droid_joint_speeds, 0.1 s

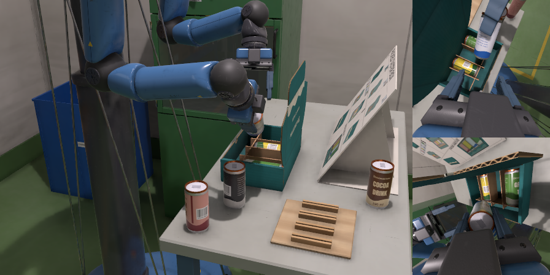R joints 8 -13 114 49 -101 3, 360 -89 1022, 4 75 -67, -1 -67 -75, 51. L joints -18 -19 129 25 -92 -53, 326 38 1034, 13 -49 -86, -97 -26 0, 74. Torso joints 845. Base. Camera 626 -1092 1447, -33 85 -42, 94 35 -2

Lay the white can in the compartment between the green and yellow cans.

[-0.52, 0.02, -0.41, 0.44, 0.40, -0.01, 0.52, 0.00, 0.00, 0.00, 0.00, 0.00, 0.00, 0.21, 0.000, 0.000, 0.000, 0.00]
